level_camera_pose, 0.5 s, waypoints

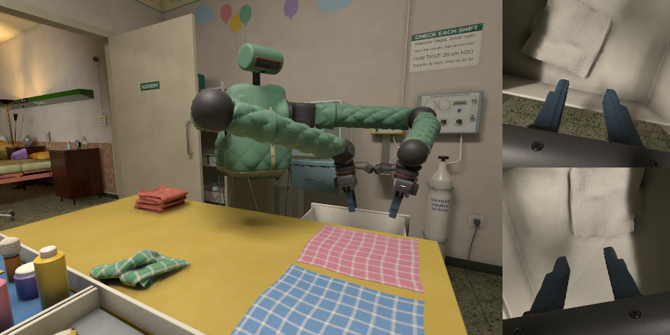R 365 295 897, 18 98 -11, -50 0 -87, 40. L 477 296 832, -18 98 10, 49 0 87, 40. Base. Camera 1143, 0 16 99, 100 2 0
R591574474518598489450500413040 L619574458482598510549500587040 B500500500

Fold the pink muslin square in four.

R579562468518598490450500413040 L620562444482598510549500587040
